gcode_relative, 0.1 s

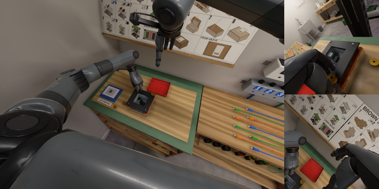R 503 49 454, 0 0 -100, 100 0 0, 96, tips 17 -13 122, 29 106 123, 6 107 125, -18 107 121. L 558 191 105, 0 -1 -100, 60 80 -1, 35, tips 17 -21 124, 26 -73 125, 6 -73 125, -13 -40 67. Base. Head 16 56. Camera 119 20 714, 54 15 -83, 28 -96 0

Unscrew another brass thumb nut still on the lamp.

T2 G91 G1 X0.6 Y0.0 Z-0.9 A-0.1 B-0.2 C-10.0 S34.9
